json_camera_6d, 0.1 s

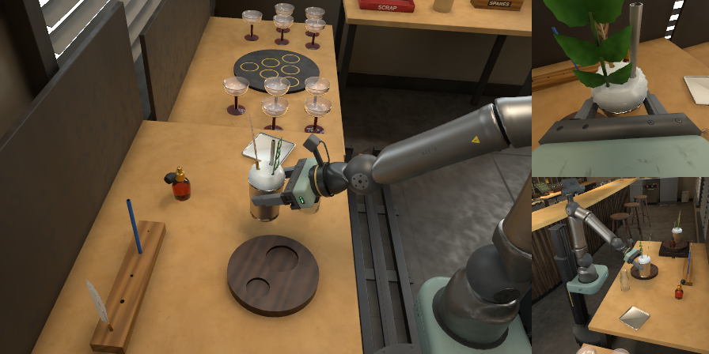R -2 23 951, -85 13 51, 33 -62 71, 73. Base. Camera 1653, 4 -74 -67
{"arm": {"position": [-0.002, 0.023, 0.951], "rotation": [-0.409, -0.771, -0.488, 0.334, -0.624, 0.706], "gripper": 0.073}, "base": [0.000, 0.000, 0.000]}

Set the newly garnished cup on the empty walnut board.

{"arm": {"position": [0.002, 0.025, 0.942], "rotation": [-0.410, -0.756, -0.511, 0.285, -0.638, 0.716], "gripper": 0.066}, "base": [0.000, 0.000, 0.000]}
